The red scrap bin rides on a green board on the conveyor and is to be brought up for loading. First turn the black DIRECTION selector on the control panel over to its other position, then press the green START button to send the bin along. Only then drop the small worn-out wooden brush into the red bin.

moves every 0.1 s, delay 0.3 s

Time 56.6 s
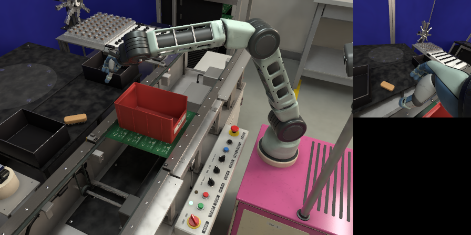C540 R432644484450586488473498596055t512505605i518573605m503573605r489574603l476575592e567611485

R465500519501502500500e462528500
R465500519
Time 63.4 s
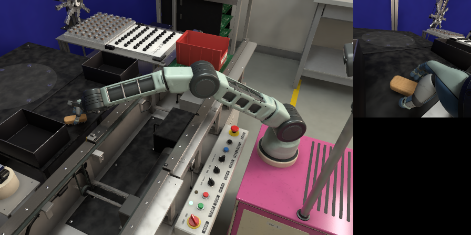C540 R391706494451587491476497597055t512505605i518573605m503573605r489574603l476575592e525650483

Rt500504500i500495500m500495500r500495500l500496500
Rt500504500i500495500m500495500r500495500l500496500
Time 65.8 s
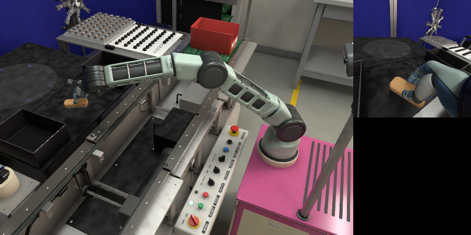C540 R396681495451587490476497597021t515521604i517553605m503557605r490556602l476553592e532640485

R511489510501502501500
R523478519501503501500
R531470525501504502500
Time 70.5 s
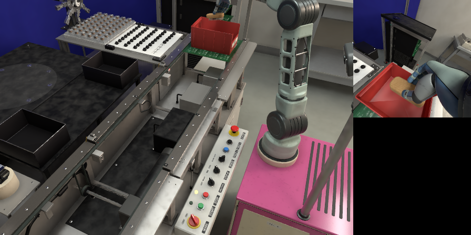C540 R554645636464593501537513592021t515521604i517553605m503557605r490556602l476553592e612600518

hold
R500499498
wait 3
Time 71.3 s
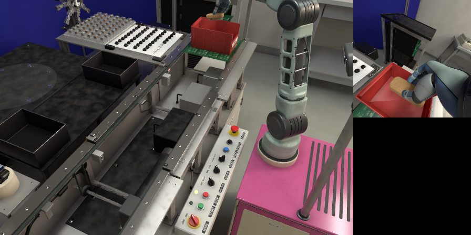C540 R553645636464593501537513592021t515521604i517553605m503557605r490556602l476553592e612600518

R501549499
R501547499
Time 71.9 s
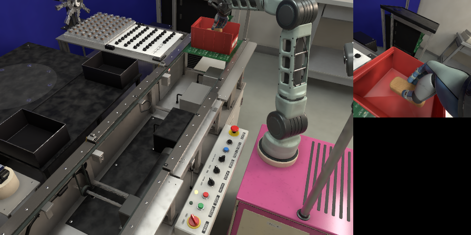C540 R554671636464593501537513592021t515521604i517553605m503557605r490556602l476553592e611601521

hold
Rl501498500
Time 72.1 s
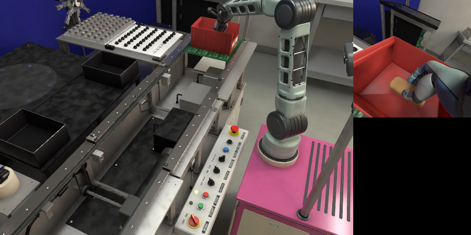C540 R554679636464593501537513592021t515521604i517553605m503557605r490556602l476553592e610601522

Rt500507498i500495499m500495499
Rt498491505i501504503m500499502r499498501l500495500
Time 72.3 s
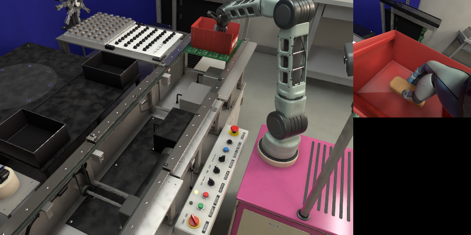C540 R554681636464593501537513592008t515530602i517548603m503554604r490555602l476553592e610601522

Rt498492505i501503503m500498502r499497501l500495500
Rt499495504i500500502m500498502r500496501l500494500
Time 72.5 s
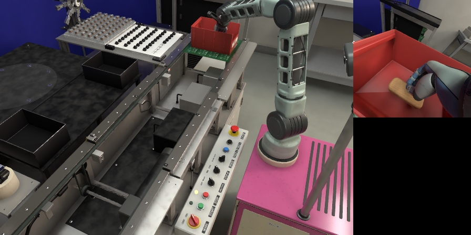C540 R554681636464593501537513592000t514537599i517546602m503551603r490554601l477552592e610601522

Rt500493501i500503500m500505500r500502500l500501500
R500499498t500486500i500514500m500513500r500508500l500515500
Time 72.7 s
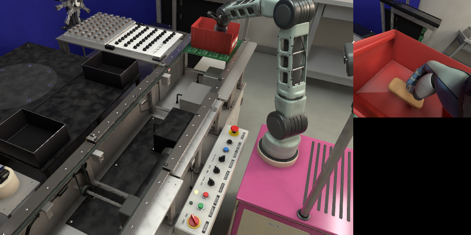C540 R554681636464593501537513592002t513533602i518547604m503549605r490553602l477549592e610601522

Rt500479500i500518500m500523499r500519500l500520501
Rt500482500i500520500m500520500l499521500
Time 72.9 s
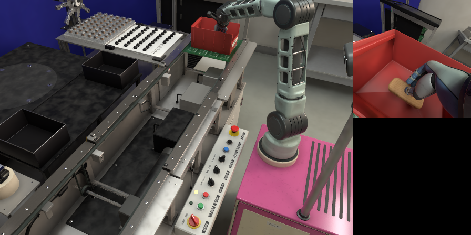C540 R554681636464593501537513592006t513530604i518548606m503548605r489551603l477546592e610601522

Rm500515500l500514499
Rm500505500r500506499l501509499
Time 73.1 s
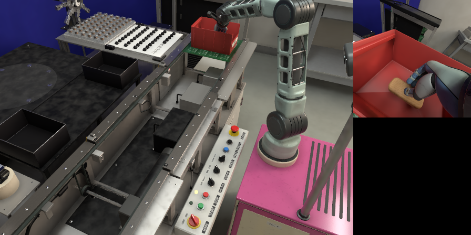C540 R554681636464593501537513592022t513521605i518556606m503556605r489556602l476555592e610601522

Rm500500501
Rm500498500
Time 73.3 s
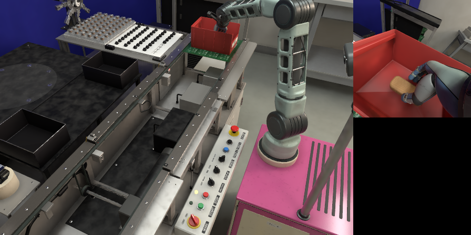C540 R554681636464593501537513592047t513510605i518568606m503571605r489568603l476568593e610601522

R501497499r500501500
R501485499
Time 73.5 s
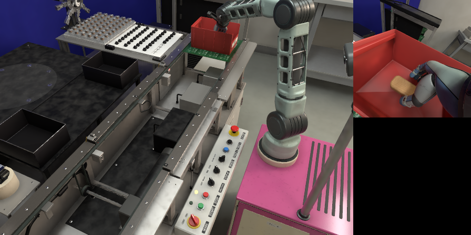C540 R554681636464593501537513592053t513507605i518571605m503574605r489571602l476574592e610601522

R501470499
R500456499500500500500
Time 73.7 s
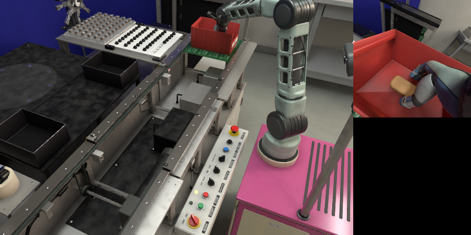C540 R554681636464593501537513592052t513507604i518572605m503572605r489572602l477574592e610601522

R500449499
R502446496
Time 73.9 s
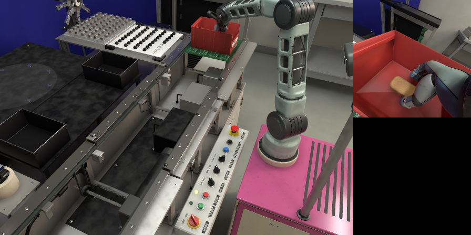C540 R554677636464593501537513592052t513507604i518572605m503572605r489573602l477574592e611601521

R504447493
R506451487
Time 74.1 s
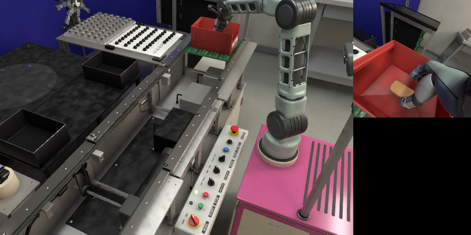C540 R554667636464593501537513592052t513507604i518572605m503572605r489573602l477574592e612600519

R508459482
R509468481
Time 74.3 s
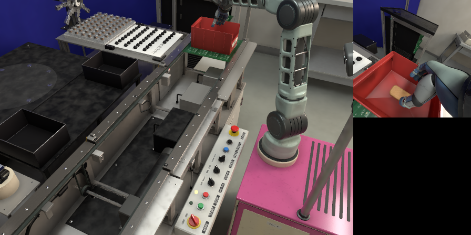C540 R554655635464593501537513592052t513507604i518572605m503572605r489573602l477574592e613599516

R508478484e510497488
R505488490
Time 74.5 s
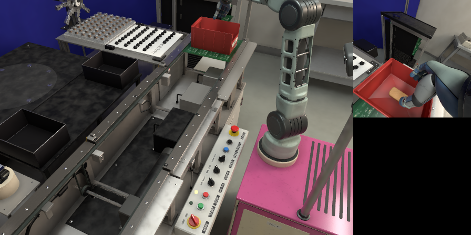C540 R555645632464593501537513592052t513507604i518572605m503572605r489573602l477574592e615599513

R503494495
hold
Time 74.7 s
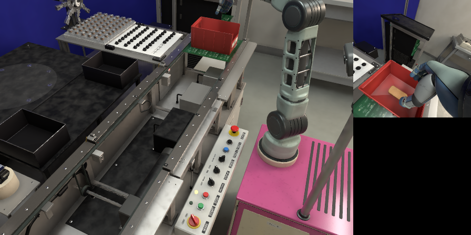C540 R557639628464593501537513592052t513507604i518572605m503572605r489573602l477574592e616598510

hold
hold
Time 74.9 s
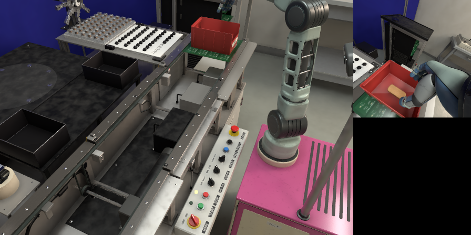C540 R558637627464593501537513592052t513507604i518572605m503572605r489573602l477574592e617598509

hold
hold
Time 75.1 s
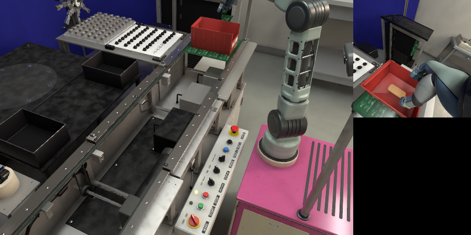C540 R558637627464593501537513592052t513507604i518572605m503572605r489573602l477574592e617598509

R502499500
hold
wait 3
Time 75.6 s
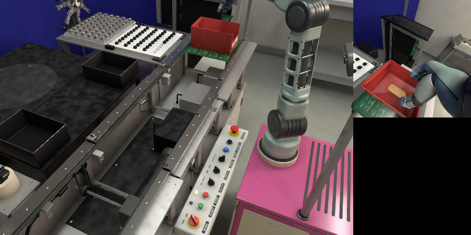C540 R558638627464593501537514592052t513507604i518572605m503572605r489573602l477574592e617598509

hold
hold
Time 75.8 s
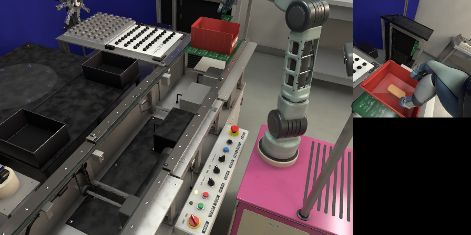C540 R558637627464593501537514592052t513507604i518572605m503572605r489573602l477574592e617598509

hold
hold
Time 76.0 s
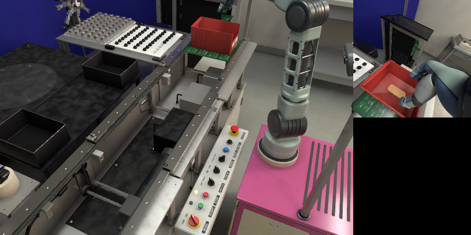C540 R558637627464593501537514592052t513507604i518572605m503572605r489573602l477574592e617598509

hold
hold
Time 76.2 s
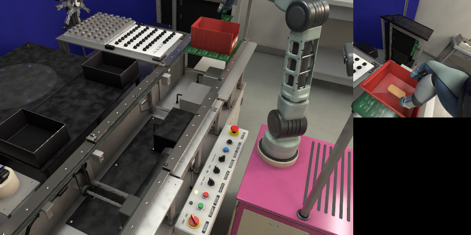C540 R558637627464593501537514592052t513507604i518572605m503572605r489573602l477574592e617598509

hold
hold
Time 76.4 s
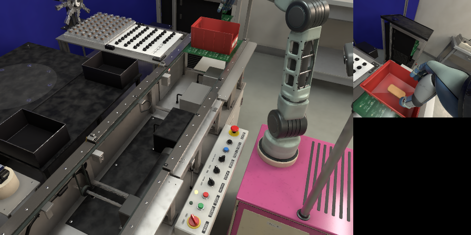C540 R558637627464593501537514592052t513507604i518572605m503572605r489573602l477574592e617598509

done
